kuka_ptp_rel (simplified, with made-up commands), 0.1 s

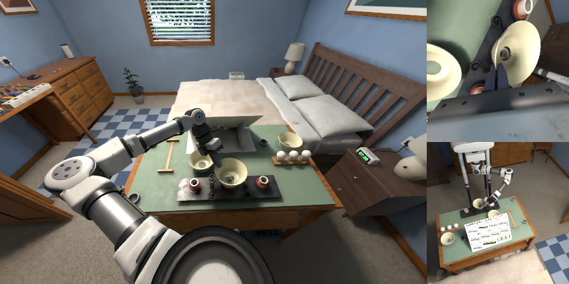R joints -65 93 92 112 56 84 -5, 618 -22 156, -34 -41 -84, -54 -64 54, 3. Torso joints 664. Base. Head 0 45. Camera 252 0 658, 71 0 -71, 0 -100 0

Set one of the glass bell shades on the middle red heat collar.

PTP_REL {A1 -0.69, A2 -0.53, A3 -0.07, A4 0.56, A5 0.25, A6 -0.55, A7 0.51}
GRIP(0.0)
